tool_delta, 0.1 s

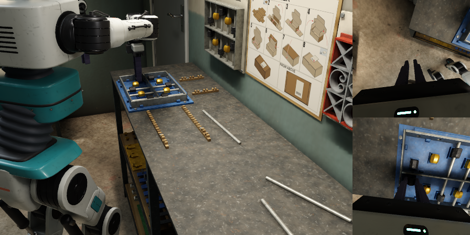R -186 519 1510, 0 100 0, 29 0 -96, 25. L -452 470 1637, 0 100 0, 70 0 -71, 17. Base. Camera 552, -1 43 90, 100 2 0

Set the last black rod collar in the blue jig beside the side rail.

R500500501500500500511 L500500500 B500500500
